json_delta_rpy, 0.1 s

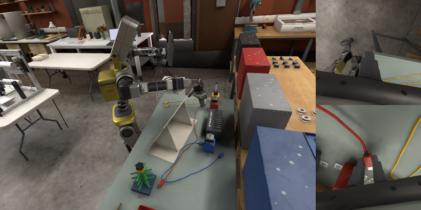R 602 -109 914, 23 -8 -97, -19 97 -13, 17. L 379 330 1062, 0 1 -100, 84 -55 0, 0. Base. Camera 73 -1121 1719, 13 81 -57, 97 -23 -10

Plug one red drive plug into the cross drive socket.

{"right": {"position": {"x": 0.2, "y": 0.9, "z": 4.1}, "rotation": {"roll": 1.5, "pitch": 0.1, "yaw": -4.4}, "grip": 0.00}}
